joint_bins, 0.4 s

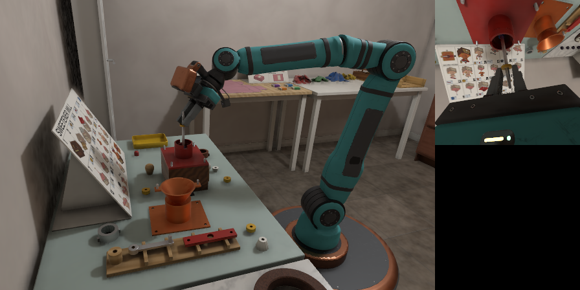R joints 24 -17 114 31 47 -47, 602 -150 211, 69 10 -72, -15 99 0, 21. Base. Camera 957 650 506, -47 -79 -39, -87 50 4

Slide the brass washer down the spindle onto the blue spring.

128 130 142 136 115 117 26 128 128 128
